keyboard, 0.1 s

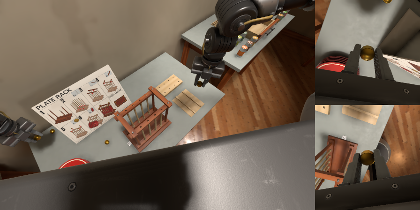R 190 453 359, 0 100 0, 96 0 -26, 24. L -593 621 160, 0 100 0, 46 0 89, 26. Base. Head -11 61. Camera 1575, 0 88 48, 100 0 0

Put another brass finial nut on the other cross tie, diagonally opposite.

R> a7 f1 s2 q10 x24 L> d11 r21 w2 q4 x26
